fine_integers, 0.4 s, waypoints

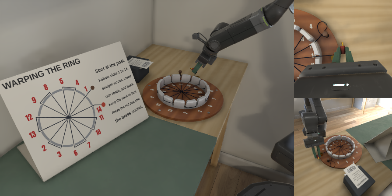R 619 127 47, 45 8 -89, 44 -88 14, 15. Camera -131 922 598, 68 -47 -56, -56 -83 1
61942,12724,4664,29283,7429,7210,1470

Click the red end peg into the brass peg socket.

62295,12118,4849,29049,7465,7281,0
